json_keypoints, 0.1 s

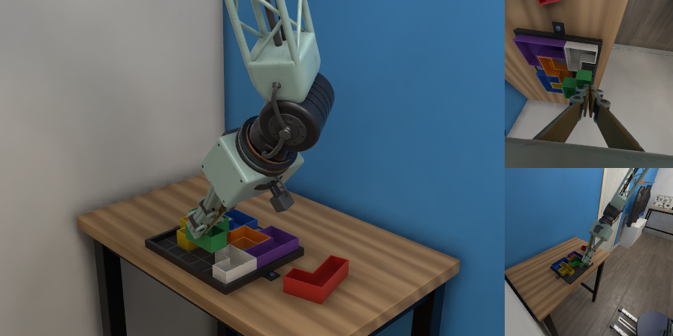R 755 274 98, 2 66 -75, -100 2 -1, 0. Camera 127 -513 607, 64 67 -37, 72 -69 0
{"arm": {"points": [752.3, 195.2, 188.4, 765.0, 274.1, 98.3, 744.6, 274.5, 98.1]}}

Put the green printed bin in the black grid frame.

{"arm": {"points": [748.8, 189.1, 185.9, 759.2, 267.7, 95.2, 739.2, 267.7, 95.2]}}
